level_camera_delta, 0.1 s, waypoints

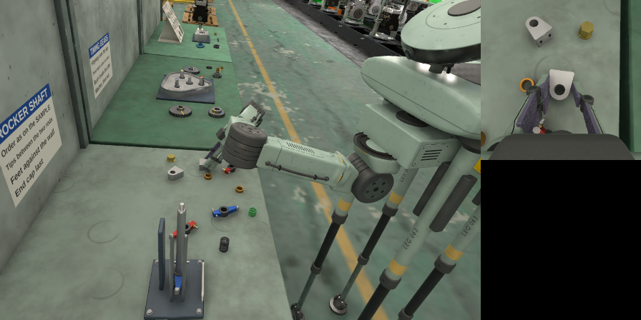R -33 659 970, -56 82 -14, -25 0 97, 38. Base. Camera 689, 7 55 83, 99 -13 0

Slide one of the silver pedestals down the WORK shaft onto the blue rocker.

R500460490500500500462 B500500500
